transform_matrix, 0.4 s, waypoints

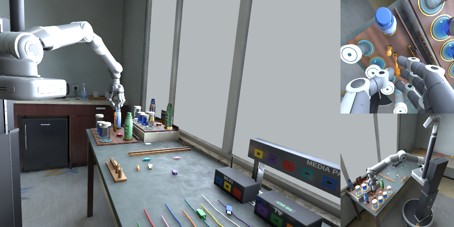R 258 695 216, 6 1 -100, 99 -15 6, 9, tips 0 -17 176, 30 7 176, 0 15 178, -30 7 177. Base. Camera 628 -779 421, 3 99 -15, 100 -2 8
matrix: 0.147 0.987 0.060 0.258 0.989 -0.147 0.006 0.695 0.014 0.059 -0.998 0.216; gripper: 0.009; thumb: 0.000 -0.017 0.176; index: 0.030 0.007 0.176; middle: 0.000 0.015 0.178; ring: -0.030 0.007 0.177
base: 0.000 0.000 0.000

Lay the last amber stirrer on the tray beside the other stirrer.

matrix: 0.147 0.987 0.060 0.257 0.989 -0.147 0.005 0.695 0.014 0.059 -0.998 0.188; gripper: 0.000; thumb: 0.000 -0.013 0.174; middle: 0.000 0.007 0.175
